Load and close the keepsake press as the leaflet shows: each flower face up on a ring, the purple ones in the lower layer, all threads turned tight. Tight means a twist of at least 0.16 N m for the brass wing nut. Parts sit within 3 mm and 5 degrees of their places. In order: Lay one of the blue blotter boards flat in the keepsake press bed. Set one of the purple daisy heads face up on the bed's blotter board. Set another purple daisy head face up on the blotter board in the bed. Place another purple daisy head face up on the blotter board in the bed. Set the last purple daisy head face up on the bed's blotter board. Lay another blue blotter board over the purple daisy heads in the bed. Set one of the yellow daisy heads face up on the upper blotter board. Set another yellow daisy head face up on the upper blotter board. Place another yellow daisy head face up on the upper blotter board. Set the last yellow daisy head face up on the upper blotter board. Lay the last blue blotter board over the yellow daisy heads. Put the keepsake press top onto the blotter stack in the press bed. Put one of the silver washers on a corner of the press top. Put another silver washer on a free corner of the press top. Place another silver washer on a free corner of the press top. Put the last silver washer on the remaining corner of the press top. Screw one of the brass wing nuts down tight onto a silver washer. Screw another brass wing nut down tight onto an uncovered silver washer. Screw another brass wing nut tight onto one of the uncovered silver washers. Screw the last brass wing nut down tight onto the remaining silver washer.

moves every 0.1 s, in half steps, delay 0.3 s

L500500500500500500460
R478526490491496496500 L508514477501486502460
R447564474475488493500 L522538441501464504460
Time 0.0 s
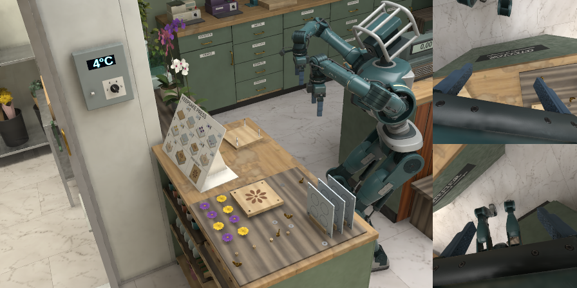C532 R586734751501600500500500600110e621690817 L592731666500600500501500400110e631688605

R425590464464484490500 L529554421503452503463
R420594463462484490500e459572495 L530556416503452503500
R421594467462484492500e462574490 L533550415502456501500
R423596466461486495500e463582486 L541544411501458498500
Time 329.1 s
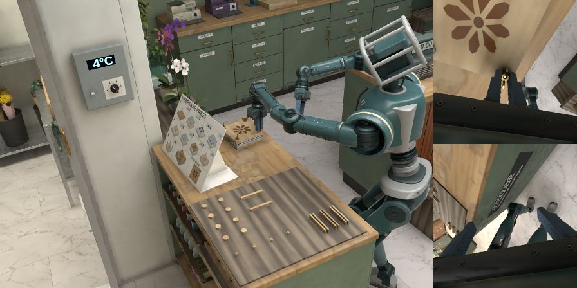C532 R581769718483582445530557576110e665718761 L530776707500600500581500559013e560726639

L500502500500474500500
L500502500500452500500
L501500502502430499500
L500498500502410499500
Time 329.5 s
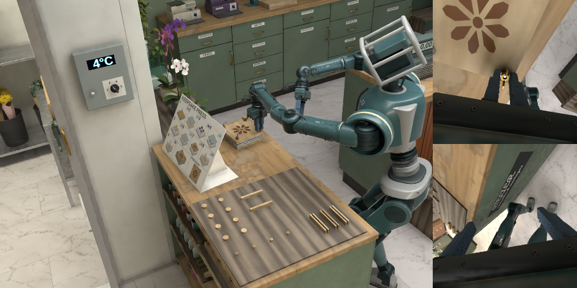C532 R581769718483582445530557576110e665718761 L530776707500600500578500562021e560727639

L499498498500398500500
L500500500500392500500e501498502
L501502502500392500500
L500500500500392500500
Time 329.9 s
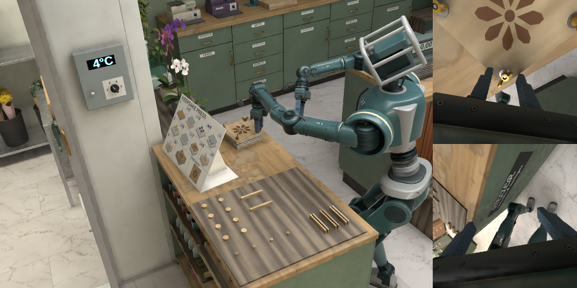C532 R581769718483582445530557576110e665718761 L530776707500600501531499595043e560728639

L500500500501392498500
L500500500502392499500
L500500500500392500500
L500498500500392500500e501496502
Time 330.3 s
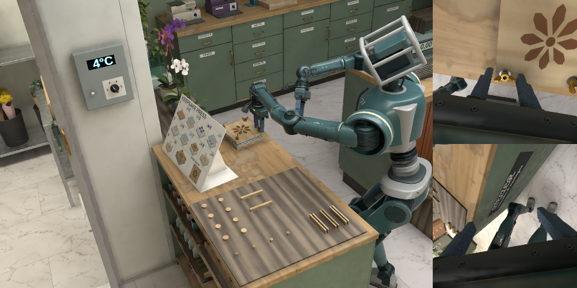C532 R581769718483582445530557576110e665718761 L530776708500600500450500587043e561728639

L500500500500390500500
L500500500502392499500
L502500499501392498500
L500500500499392498500
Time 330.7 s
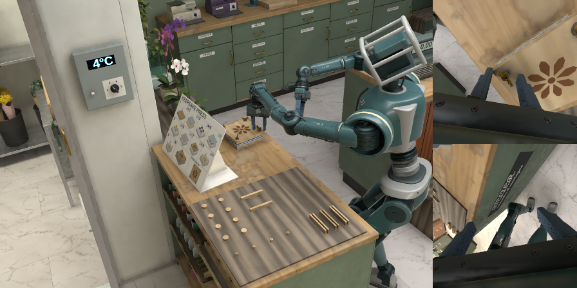C532 R581769718483582445530557576110e665718761 L530776707499600500402499521043e561729640

L500500500500392500500
L502500499500392500500
L500500500502392499500
L500500500500392500500e502500499
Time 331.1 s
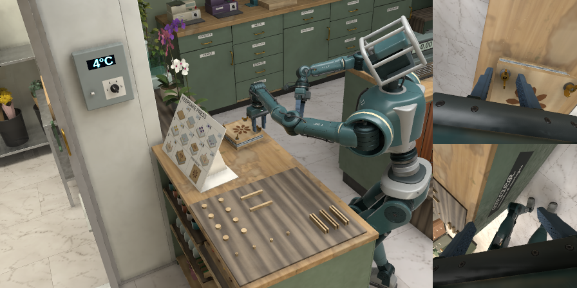C532 R581769718483582445530557576110e665718761 L530776708500600500419500442043e562730640

L500500500500392500500
L500498500500392500500
L500500500502392499500
L500500500502390499500
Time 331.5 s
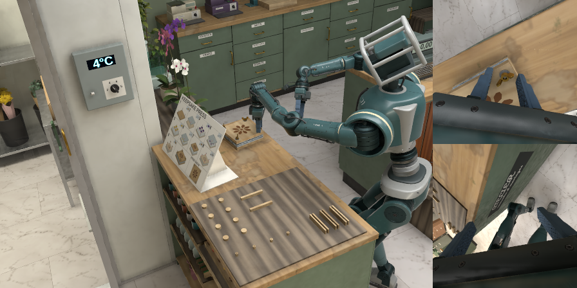C532 R581768718483582445530557576110e665718761 L530776707500600500488499401043e562731641

L500500500500392500500
L500500500500394500500
L500500500500392500500e501502498
L500500500500392500500
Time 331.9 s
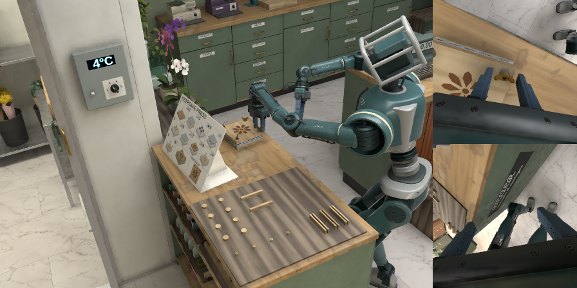C532 R581769718483582445530557576110e665718761 L530776707500600500566500425043e563732641

L500500500500400500460
L502500501500444500460
L500500500500494500463
L500500500500526500500
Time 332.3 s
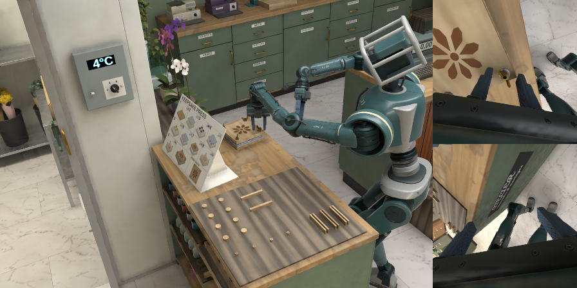C532 R581769718483582445530557576110e665718761 L530776707500600500600500497042e563733642

L500500500500544500500
L502500501500560500500
L502500499500576500500
L502500499500590500500
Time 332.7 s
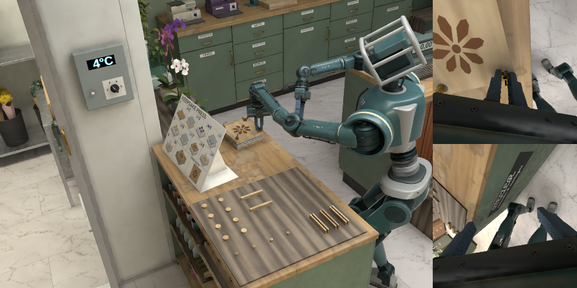C532 R581769718483582445530557576110e665718761 L530776707500600500600500499012e564733642

L502500499500602500500
L502500501500606500500e495492497
L502500501500608500500
L502500499500608500500
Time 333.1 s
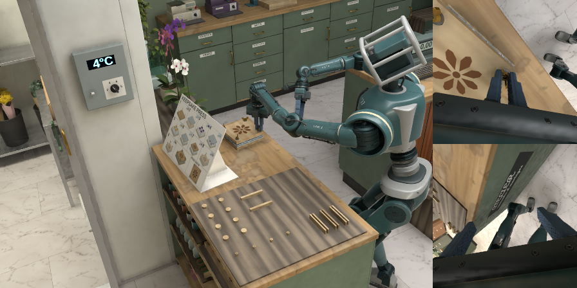C532 R581769718483582445530557576110e665718761 L530776707500600500582500442012e563733642

L500500500498606501500
L500500500498608501500
L500500500500606500500
L500500500500604500500e494492495
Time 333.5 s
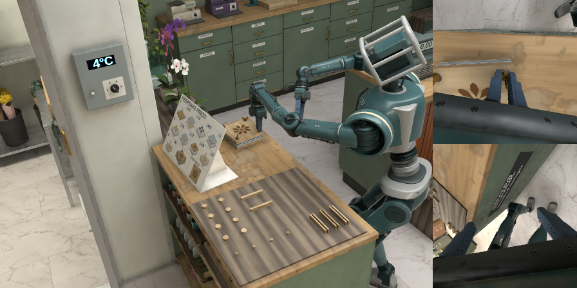C532 R581769718483582445530557576110e665718761 L530776707500600500514500401012e562732641

L500500500498606501500
L500500500499606502500
L500500500501606502500
L500500500500606500500
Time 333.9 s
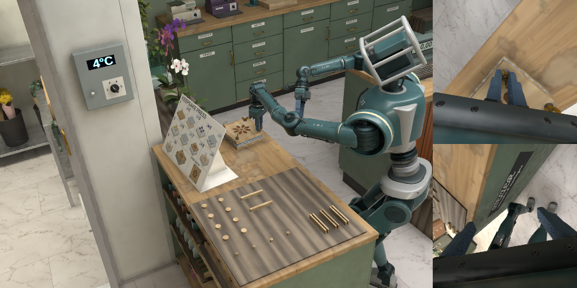C532 R581769718483582445530557576110e665718761 L530776707500600500437500422012e562730640

L500500500498606501500
L500500500499604502500e496490499
L500500500500606500500
L500498500500608500500
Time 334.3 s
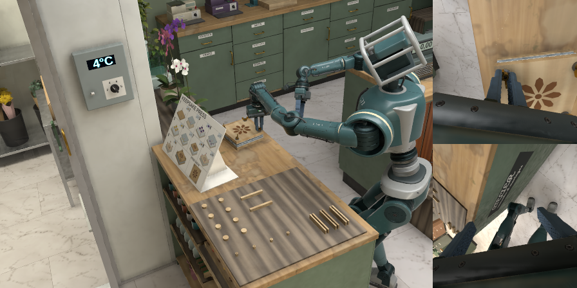C532 R581769718483582445530557576110e665718761 L530776707500600500400500493012e561730640

L500498500501606502500
L500498500501606502500
L500498500499606502500
L500498500499606502500
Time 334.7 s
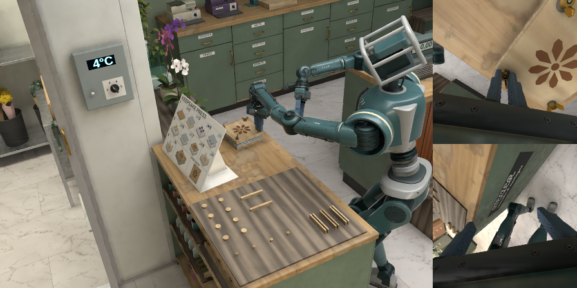C532 R581769718483582445530557576110e665718761 L530776707500600500426500567012e561728639

L500498500500606500500
L500498500500606500500e498492499
L500498500499606502500
L500498500500606500500
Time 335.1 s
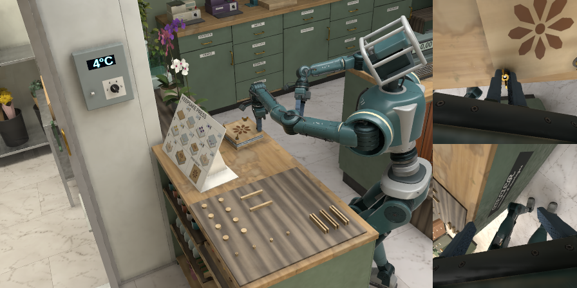C532 R581769718483582445530557576110e665718761 L530776707500600500499500600012e561728639

L500498500500598500500
L500498500501560502500
L500498500500522500500
hold
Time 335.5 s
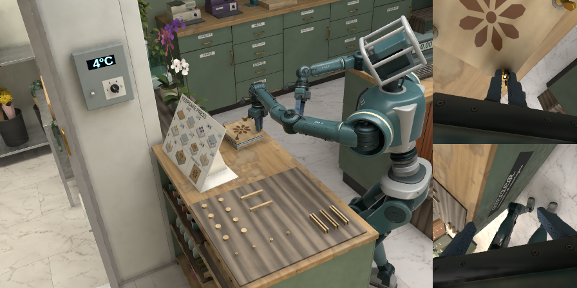C532 R581769718483582445530557576110e665718761 L530776707500600500571499571012e560727639

hold
hold
hold
hold
hold
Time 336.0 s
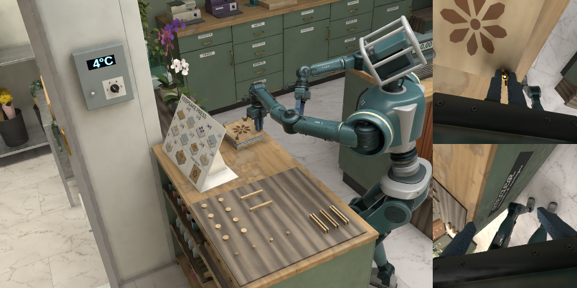C532 R581769718483582445530557576110e665718761 L530776707500600500583500556012e560727639

hold
L500498500500488500531
L500498500500474500500
L500498500500452500500
L500500500500430500500e499498498
L500502500500412500500
L500500500500398500500
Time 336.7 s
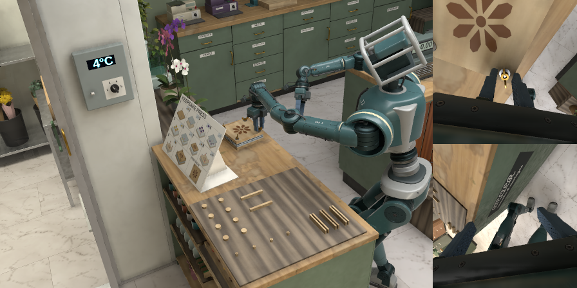C532 R581769718483582445530557576110e665718761 L530776708500600500573500568031e560727639

L500502500500392500500
L500500500500392500500
L500500500502392499500
L500500500502392499500e498500501
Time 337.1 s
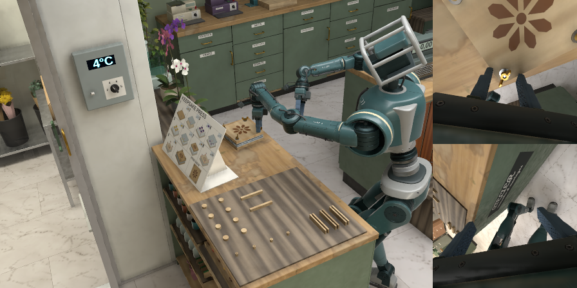C532 R581769718483582445530557576110e665718761 L530776708500600500512500599043e561727639

L500502500499390498500
L500500500499392498500
L502500499500392500500
L502500499500392500500
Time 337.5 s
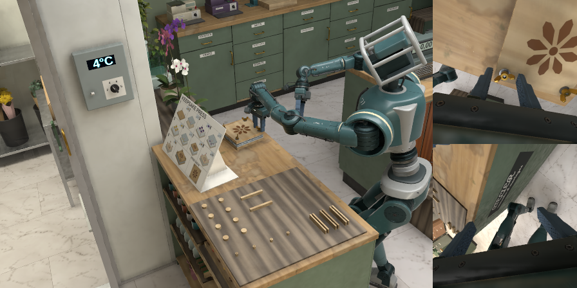C532 R581769718483582445530557576110e665718761 L530776708499600500434499575043e561728639

L500500500502392499500
L500500500502392499500e498502499
L500500500500392500500
L500500500500392500500
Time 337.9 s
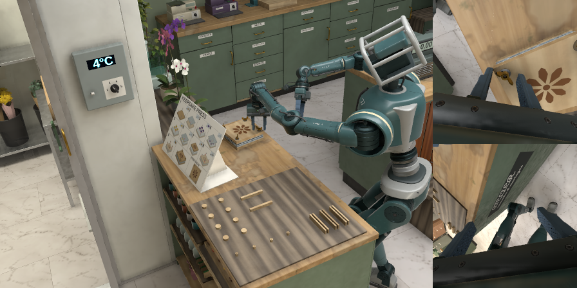C532 R581769718483582445530557576110e665718761 L530776708500600500400500502043e561729640

L502500499500392500500
L500500500502392499500
L500500500502392499500
L500500500499392498500e502496501
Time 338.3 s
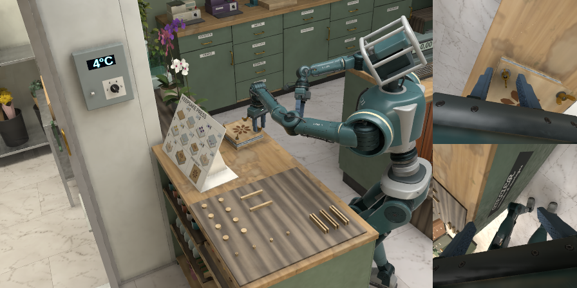C532 R581769718483582445530557576110e665718761 L530776708499600500431499427043e562730640

L500502500499392498500
L500500500500390500500
L502500499500390500500
L500500500500392500500
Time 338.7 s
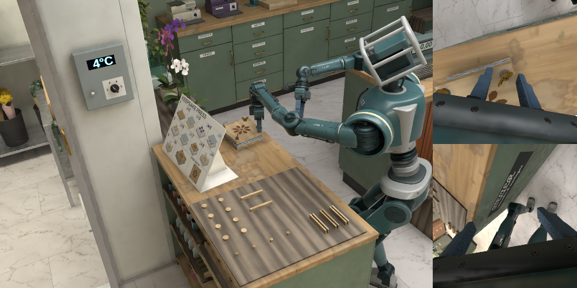C532 R581769718483582445530557576110e665718761 L530776708500600499508499400043e562731641

L501500502502394501500
L501500502502394501500
L500500500500392500500
L500500500499400498460
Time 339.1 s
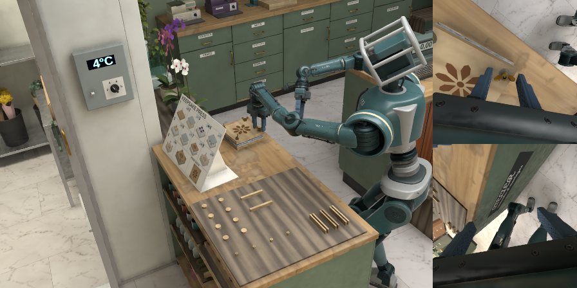C532 R581769718483582445530557576110e665718761 L530776708500600500580500439043e563732642

L500500500500444500460
L500500500500494500462
L502500499500526500500
L504500499500544500500e493492496
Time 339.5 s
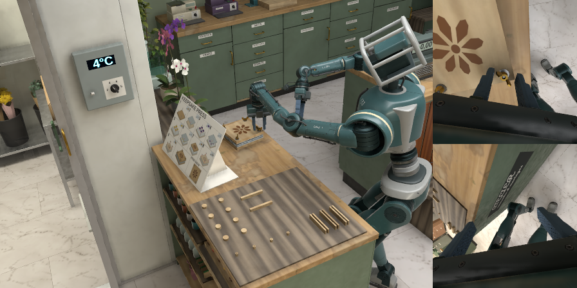C532 R581769718483582445530557576110e665718761 L530776708500600500600500510033e564733642

L500500500500560500500
L500500500500576500500
L500500500500590500500
L500500500500600500500
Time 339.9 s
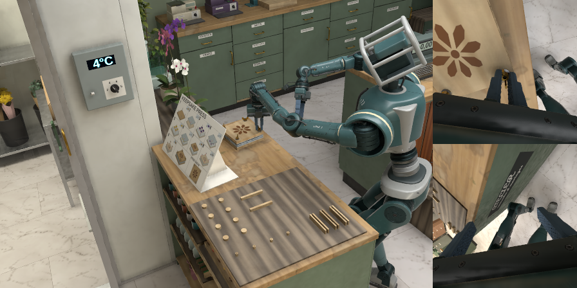C532 R581768718483582445530557576110e665718761 L530776708500600500599500487012e563733642

L500500500500604500500
L500500500498606501500
L500500500498606501500
L498500501500606500500
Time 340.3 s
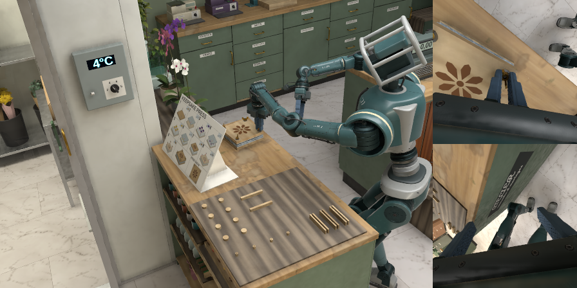C532 R581769718483582445530557576110e665718761 L530776707500600500567500426012e563732641

L498500501500606500500
L499500502501606502500e494490493
L499500502501606502500
L499500502501606502500
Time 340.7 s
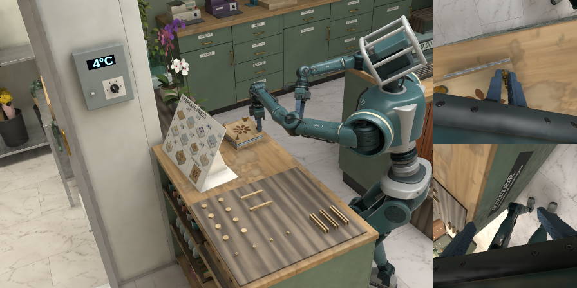C532 R581768718483582445530557576110e665718761 L530776707500600500492500400012e562731641

L499500502501606502500
L499500502500606500500
L499500502500606500500
L499500502501606502500
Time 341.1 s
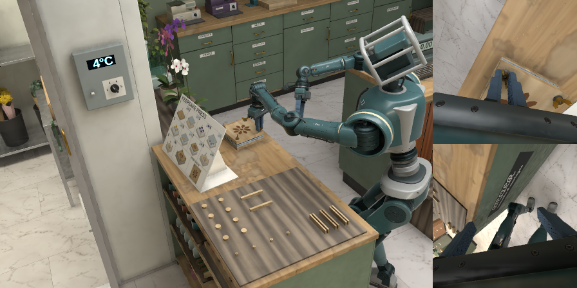C532 R581769718483582445530557576110e665718761 L530776707500600500423500437012e561730640

L499500502501606502500
L499500502501606502500
L499500502501604502500e496490499
L501500502501604502500
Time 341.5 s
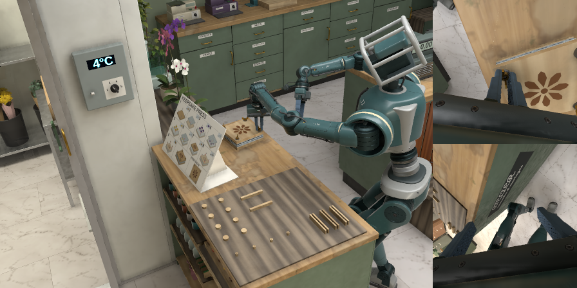C532 R581769718483582445530557576110e665718761 L530776707500600500401500513012e561729640

L501500502501606502500
L501500502500606500500
L501500502500604500500
L501500502501606502500
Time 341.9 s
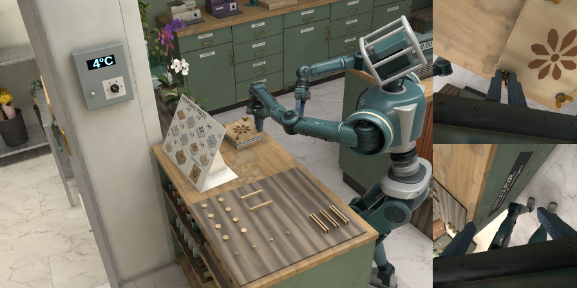C532 R581769718483582445530557576110e665718761 L530776707500600500441500581012e561728639

L501500502501606502500
L500500500498606501500
L500500500498606501500e500488500
L500500500500598500500
